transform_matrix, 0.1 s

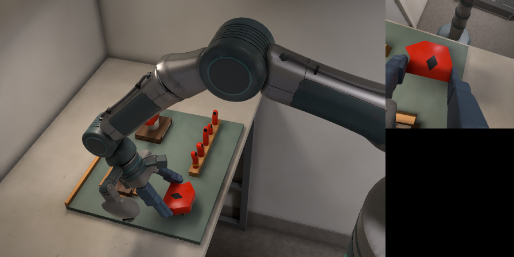R 587 58 49, -50 -7 -86, -13 99 0, 81. Camera 213 618 902, 35 -66 -66, -90 -44 -3
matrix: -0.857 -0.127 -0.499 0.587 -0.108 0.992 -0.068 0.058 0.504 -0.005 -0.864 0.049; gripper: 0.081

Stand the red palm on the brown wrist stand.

matrix: -0.899 -0.126 -0.419 0.593 -0.107 0.992 -0.070 0.057 0.425 -0.018 -0.905 0.075; gripper: 0.063
